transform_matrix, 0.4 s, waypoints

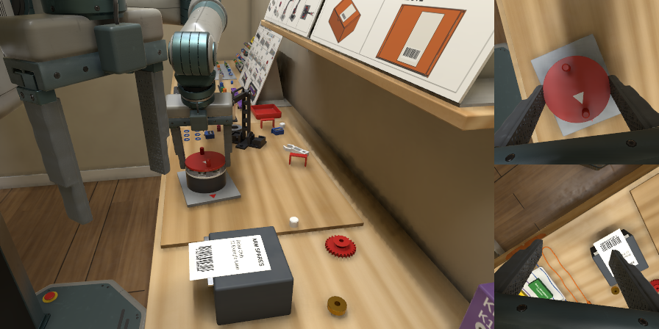R 423 -371 246, 0 0 -100, 59 80 0, 97. L 497 -6 78, 2 28 -96, 100 -3 1, 90. Camera 522 -689 433, 9 88 -47, 99 -10 0
right matrix: -0.805 0.594 0.003 0.423 0.594 0.805 0.001 -0.371 -0.001 0.003 -1.000 0.246; gripper: 0.097
left matrix: 0.028 0.999 0.023 0.497 0.959 -0.033 0.283 -0.006 0.283 0.014 -0.959 0.078; gripper: 0.090

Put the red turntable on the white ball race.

right matrix: -0.805 0.594 0.002 0.423 0.594 0.805 0.001 -0.372 -0.001 0.002 -1.000 0.246
left matrix: 0.029 0.999 0.021 0.497 0.962 -0.033 0.272 -0.004 0.272 0.012 -0.962 0.065; gripper: 0.079
